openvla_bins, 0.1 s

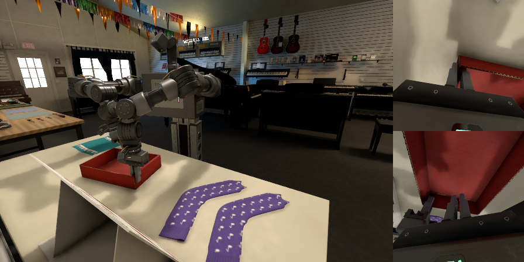R -315 104 848, 31 93 21, -10 -19 98, 7. L -248 196 756, 2 95 30, -94 -9 33, 8. Base. Camera 1254, -2 -95 -30

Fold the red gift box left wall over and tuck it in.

140 128 129 131 141 127 20 128 128 128 128 128 128 3 128 128 128
